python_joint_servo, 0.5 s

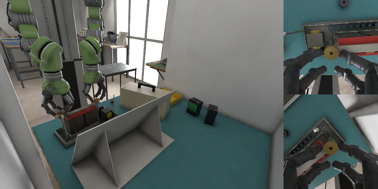R joints 3 -9 41 72 132 131 -105, 481 -222 142, 0 0 -100, -59 -81 1, 30, tips 18 -23 146, 18 24 146, -18 10 142, -18 -8 142. L joints -33 -3 58 40 142 115 -97, 465 -53 143, 0 0 -100, -3 -100 0, 33, tips 18 25 146, 18 -24 147, -18 -15 144, -18 15 144. Torso joints 838. Base. Camera 1060 -357 494, -59 67 -45, 72 69 7
right.servo_j([0.057, -0.151, 0.719, 1.249, 2.300, 2.294, -1.832])
right.gripper.move(0.030)
right.move_thumb(0.018, -0.023, 0.146)
right.move_index(0.018, 0.024, 0.146)
right.move_middle(-0.018, 0.010, 0.142)
right.move_ring(-0.018, -0.008, 0.142)
left.servo_j([-0.579, -0.053, 1.008, 0.691, 2.471, 2.011, -1.689])
left.gripper.move(0.033)
left.move_thumb(0.018, 0.025, 0.146)
left.move_index(0.018, -0.024, 0.147)
left.move_middle(-0.018, -0.015, 0.144)
left.move_ring(-0.018, 0.015, 0.144)
torso.move(0.838)
base.move(0.000, 0.000, 0.000)

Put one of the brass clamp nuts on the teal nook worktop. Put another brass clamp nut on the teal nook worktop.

right.servo_j([0.040, -0.092, 0.633, 1.290, 2.290, 2.312, -1.256])
right.gripper.move(0.031)
right.move_thumb(0.019, -0.024, 0.147)
right.move_index(0.018, 0.023, 0.146)
right.move_middle(-0.018, 0.022, 0.146)
right.move_ring(-0.018, -0.022, 0.146)
left.servo_j([-0.556, -0.078, 1.070, 0.633, 2.489, 1.981, -2.261])
left.gripper.move(0.032)
left.move_thumb(0.018, 0.024, 0.147)
left.move_middle(-0.018, -0.024, 0.147)
left.move_ring(-0.018, 0.023, 0.146)
